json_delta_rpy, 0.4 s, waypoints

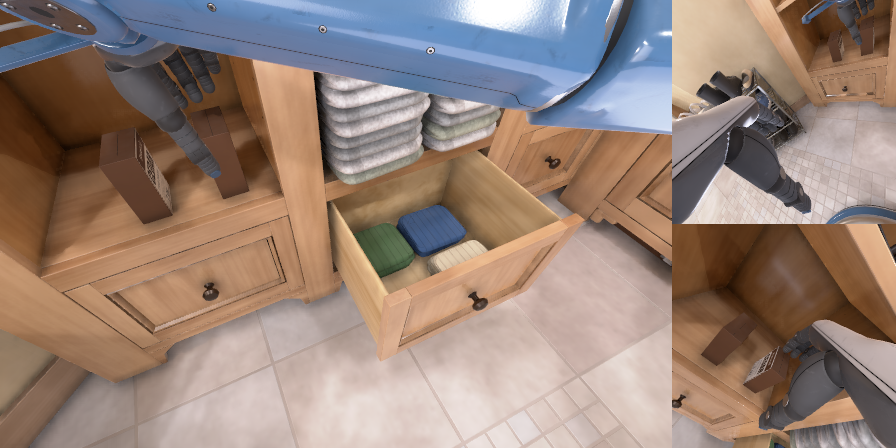R 765 -509 469, 1 -25 -97, 72 -67 18, 126, tips 21 -7 177, 30 140 178, 6 140 178, -18 141 173, -39 141 149. L 412 -67 566, 0 0 -100, -100 0 0, 136, tips 21 15 175, 30 -148 177, 6 -149 178, -18 -150 173, -40 -147 146. Camera 429 -221 709, 27 -59 -76, -93 -37 -5

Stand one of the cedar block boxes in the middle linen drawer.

{"right": {"position": {"x": 1.7, "y": -5.2, "z": -1.8}, "rotation": {"roll": -0.6, "pitch": -0.4, "yaw": -0.3}, "thumb": {"thumb_x": 0.1, "thumb_y": -0.2, "thumb_z": 0.0}, "index": {"index_x": -0.1, "index_y": 0.4, "index_z": 0.5}, "middle": {"middle_x": 0.0, "middle_y": -0.5, "middle_z": 0.0}, "ring": {"ring_x": 0.0, "ring_y": -0.2, "ring_z": 0.0}, "little": {"little_x": 0.0, "little_y": -0.1, "little_z": 0.1}}, "left": {"position": {"x": -0.1, "y": -0.1, "z": 0.0}, "rotation": {"roll": -0.1, "pitch": 0.0, "yaw": 0.0}}}
